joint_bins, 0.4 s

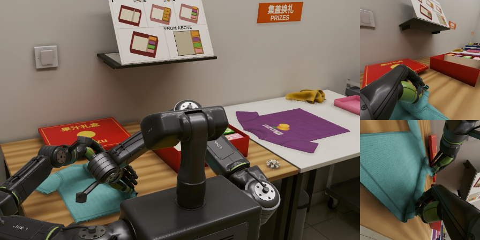R joints 117 -5 -101 102 82 -115 85, 390 -8 41, -1 -66 -75, 100 -1 0, 0, tips 16 44 122, 21 57 125, 4 55 124, -12 52 122, -27 54 110. L joints 81 40 -74 92 95 -30 30, 574 9 69, -1 -73 -68, -86 35 -37, 0, tips 16 -44 122, 21 -57 125, 4 -56 124, -13 -52 122, -27 -54 109. Torso joints 242. Base. Camera -644 434 731, 80 -47 -37, -50 -87 4

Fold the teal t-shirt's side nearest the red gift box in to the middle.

136 144 128 144 132 141 135 0 128 128 128 128 128 128 128 128 128 128 128 128 128 128 128 148 112 119 123 109 112 151 2 128 128 128 128 128 128 128 128 128 128 128 128 128 128 128 128 128 128 128
